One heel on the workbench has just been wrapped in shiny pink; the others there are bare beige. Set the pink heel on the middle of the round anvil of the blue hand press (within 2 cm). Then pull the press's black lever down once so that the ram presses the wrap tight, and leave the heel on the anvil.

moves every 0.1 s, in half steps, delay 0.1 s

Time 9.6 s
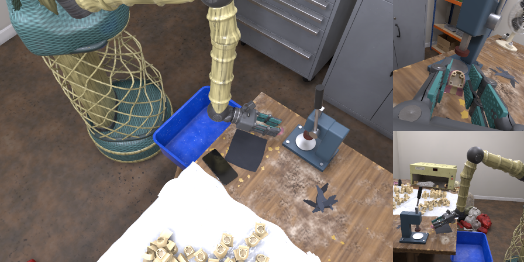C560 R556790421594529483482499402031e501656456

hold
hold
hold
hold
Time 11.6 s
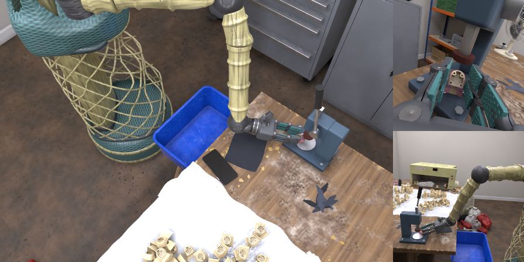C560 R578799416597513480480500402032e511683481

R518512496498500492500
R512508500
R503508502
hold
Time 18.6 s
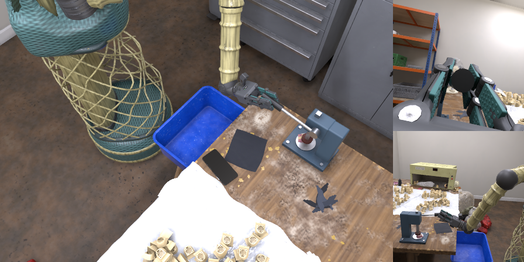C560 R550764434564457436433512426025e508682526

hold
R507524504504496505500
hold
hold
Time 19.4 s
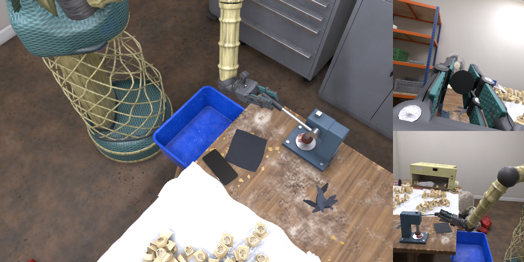C560 R550762433567467434433511427025e507678527

R525438489527498529500
R527440485527498529500e468360484
R528444483527498529500e462362474
R531446481527500529500e457370467
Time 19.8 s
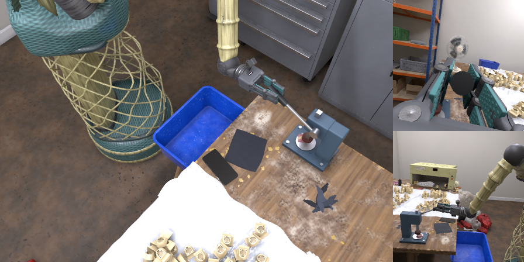C560 R553749431571496430431510429025e501649528

R533450477528500527500
R536452477528500527500
R537458475528498527500e451404461
R539460471528498527500e457428483
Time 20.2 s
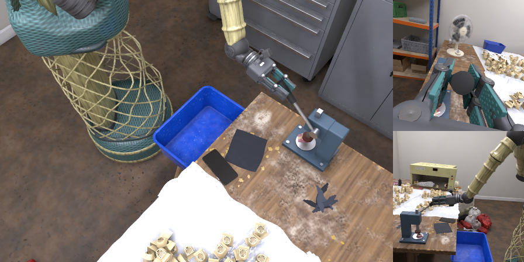C560 R559737426569524432428508431026e492623520

R542462471526500526500e464448494
R544466470525500528500e473458487
R544472470525500528500e478464469
R544474467526500526500e484466447
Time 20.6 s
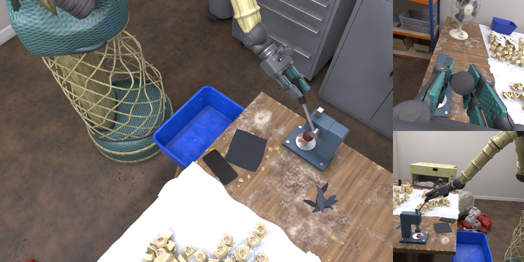C560 R567729420562548438427506432026e484611517

R545478465526500526500e486468423
R546482464525500525500
R537488470520500521500
R526494478515500513500
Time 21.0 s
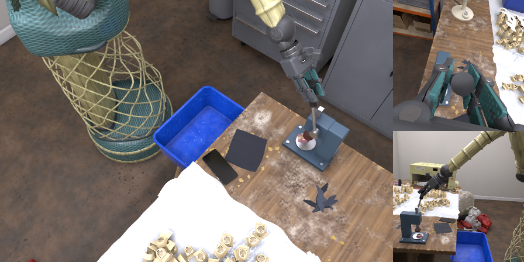C560 R576724412549571449426503433025e481604503

R514498492509500505500
hold
R501502503
hold
R501502503503500499540
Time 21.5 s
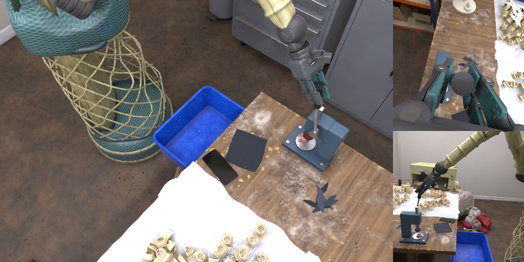C560 R579723409544577454426502433025e480603494

R499500502503500499540
R495496504501500498540
R487490515500500500540
R477486528500500500540
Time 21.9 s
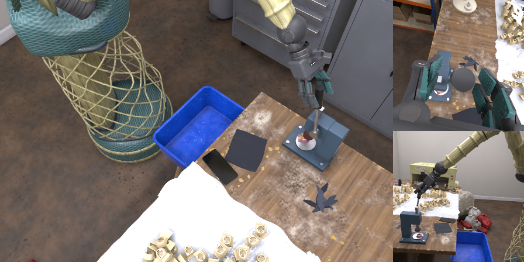C560 R579723409544577454426502433064e480603494

R463480541500500500530
R453476551
R450470557
R450472557
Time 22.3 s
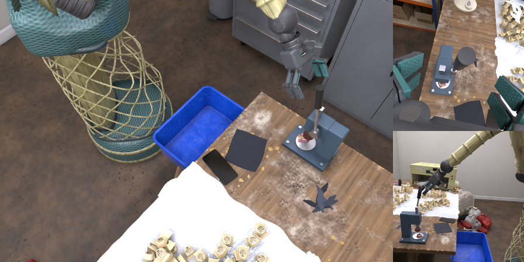C560 R572719417544577454426502433112e474597501

R453476551
R459478544
R465482538
R473484531
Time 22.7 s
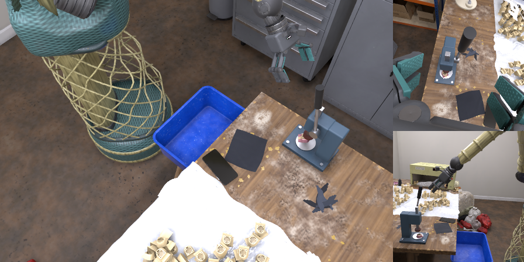C560 R562713428544577454426502433112e466590511

R485490519
hold
hold
hold
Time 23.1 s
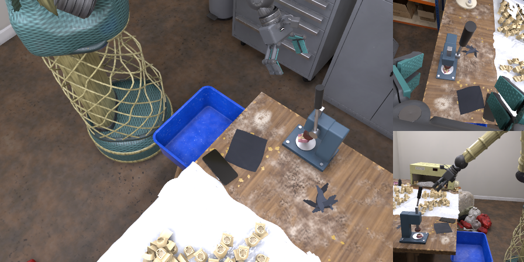C560 R558711433544577454426502433112e462587516

hold
hold
hold
hold
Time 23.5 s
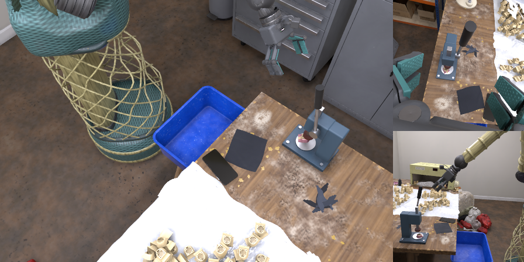C560 R558711433544577454426502433112e462587515

hold
hold
hold
hold
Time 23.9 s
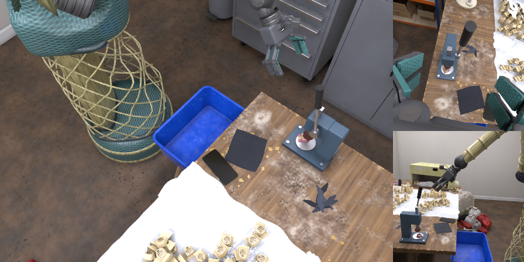C560 R558711432544577454426502433112e462587515

hold
hold
hold
hold
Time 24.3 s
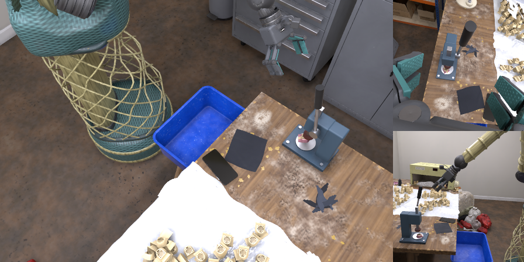C560 R558711432544577454426502433112e462587515

hold
hold
hold
hold
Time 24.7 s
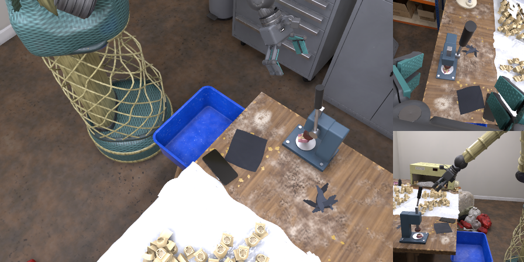C560 R558711432544577454426502433112e462587515

done
